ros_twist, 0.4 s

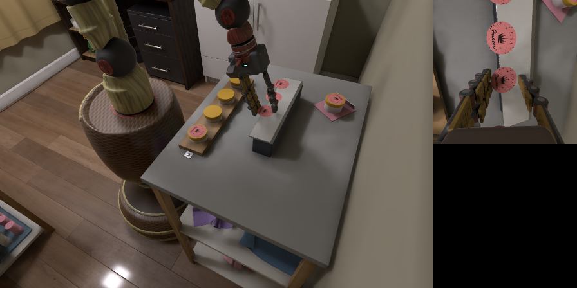R 520 -142 84, 33 -13 -94, 87 -35 35, 48. Base. Camera 476 -729 601, -12 64 -76, 99 10 -7

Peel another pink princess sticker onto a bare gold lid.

twist: {linear: {x: 0.009, y: -0.003, z: 0.025}, angular: {x: 0.00, y: 0.00, z: 0.00}}
gripper: {position: 0.039}
cmd_vel: {linear: {x: 0.000, y: 0.000}, angular: {z: 0.000}}
